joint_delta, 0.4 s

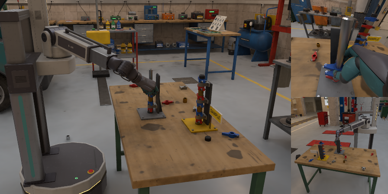R joints 52 78 117 46 -60 -34, 560 -404 131, 22 45 -87, 91 -42 1, 24, tips 16 27 121, 24 65 123, 6 67 122, -8 29 64, -17 31 56. Torso joints 677. Base. Camera 199 -1811 637, 22 91 -34, 97 -23 0

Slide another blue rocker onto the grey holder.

R500501500498499501502t500499500i500501500m500501500r499500500l501499501 B500500500
